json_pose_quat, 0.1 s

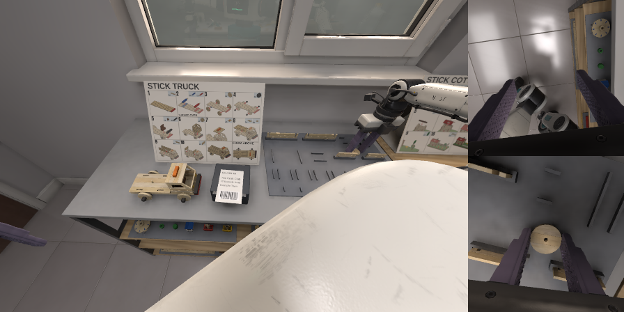R 236 -722 19, 0 0 -100, -47 -88 0, 43. L 380 280 147, -1 1 -100, 82 -57 -1, 86. Base. Head -33 49. Camera 135 -43 499, 55 -36 -75, -55 -84 0
{"right": {"position": [0.236, -0.722, 0.019], "rotation": [0.001, 0.970, -0.244, -0.001], "gripper": 0.043}, "left": {"position": [0.380, 0.280, 0.147], "rotation": [0.006, -0.887, -0.461, 0.003], "gripper": 0.086}, "base": [0.000, 0.000, 0.000], "head": [-0.578, 0.850]}

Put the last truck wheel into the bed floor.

{"right": {"position": [0.236, -0.722, 0.025], "gripper": 0.033}}
